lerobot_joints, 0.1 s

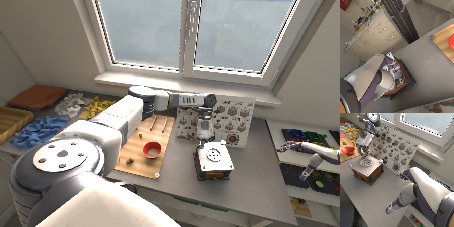R joints 54 21 -39 59 82 -78 -26, 632 -101 223, -34 26 -90, 61 79 0, 96, tips 15 -12 123, 21 106 124, 4 106 125, -13 107 122, -28 104 102. L joints 67 35 -86 58 111 -91 -122, 529 244 128, 0 0 -100, 79 62 0, 14, tips 19 -32 123, 24 -60 124, 6 -63 125, -10 -43 56, -22 -41 51. Torso joints 887. Base. Camera 110 57 753, 53 49 -69, 68 -74 0
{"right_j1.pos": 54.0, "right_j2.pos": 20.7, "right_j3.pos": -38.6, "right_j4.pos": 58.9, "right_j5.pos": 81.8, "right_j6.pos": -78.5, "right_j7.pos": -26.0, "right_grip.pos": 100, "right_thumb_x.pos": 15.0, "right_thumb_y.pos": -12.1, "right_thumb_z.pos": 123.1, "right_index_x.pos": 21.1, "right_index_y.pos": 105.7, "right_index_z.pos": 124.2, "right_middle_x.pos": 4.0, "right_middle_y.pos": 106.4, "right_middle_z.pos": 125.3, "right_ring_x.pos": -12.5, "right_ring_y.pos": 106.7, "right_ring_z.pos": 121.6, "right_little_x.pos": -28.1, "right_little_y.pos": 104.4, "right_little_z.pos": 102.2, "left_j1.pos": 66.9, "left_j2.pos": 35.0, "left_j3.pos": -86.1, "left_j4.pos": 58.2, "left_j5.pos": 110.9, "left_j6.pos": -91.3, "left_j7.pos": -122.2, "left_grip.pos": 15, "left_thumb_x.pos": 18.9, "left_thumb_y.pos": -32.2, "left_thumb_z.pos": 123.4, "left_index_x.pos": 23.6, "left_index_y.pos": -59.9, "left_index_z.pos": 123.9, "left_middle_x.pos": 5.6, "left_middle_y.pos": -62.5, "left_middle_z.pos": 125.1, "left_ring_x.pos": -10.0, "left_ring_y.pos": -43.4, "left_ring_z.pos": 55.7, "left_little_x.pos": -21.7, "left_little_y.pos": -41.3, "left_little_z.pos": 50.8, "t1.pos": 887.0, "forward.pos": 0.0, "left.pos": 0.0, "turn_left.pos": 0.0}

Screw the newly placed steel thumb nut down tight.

{"right_j1.pos": 54.0, "right_j2.pos": 20.6, "right_j3.pos": -38.6, "right_j4.pos": 58.4, "right_j5.pos": 81.9, "right_j6.pos": -78.4, "right_j7.pos": -26.4, "right_grip.pos": 100, "right_thumb_x.pos": 14.9, "right_thumb_y.pos": -12.0, "right_thumb_z.pos": 123.1, "right_index_x.pos": 21.1, "right_index_y.pos": 105.6, "right_index_z.pos": 124.3, "right_middle_x.pos": 3.9, "right_middle_y.pos": 106.3, "right_middle_z.pos": 125.3, "right_ring_x.pos": -12.6, "right_ring_y.pos": 106.7, "right_ring_z.pos": 121.6, "right_little_x.pos": -28.2, "right_little_y.pos": 104.3, "right_little_z.pos": 102.2, "left_j1.pos": 68.4, "left_j2.pos": 31.3, "left_j3.pos": -88.6, "left_j4.pos": 54.9, "left_j5.pos": 108.7, "left_j6.pos": -95.8, "left_j7.pos": -131.4, "left_grip.pos": 0, "left_thumb_x.pos": 10.5, "left_thumb_y.pos": -56.1, "left_thumb_z.pos": 113.5, "left_index_x.pos": 21.9, "left_index_y.pos": -52.0, "left_index_z.pos": 120.8, "left_middle_x.pos": 5.9, "left_middle_y.pos": -48.3, "left_middle_z.pos": 118.9, "left_ring_x.pos": -10.2, "left_ring_y.pos": -43.1, "left_ring_z.pos": 55.6, "left_little_x.pos": -21.1, "left_little_y.pos": -40.7, "left_little_z.pos": 51.4, "t1.pos": 887.9, "forward.pos": 0.1, "left.pos": -0.1, "turn_left.pos": 0.0}
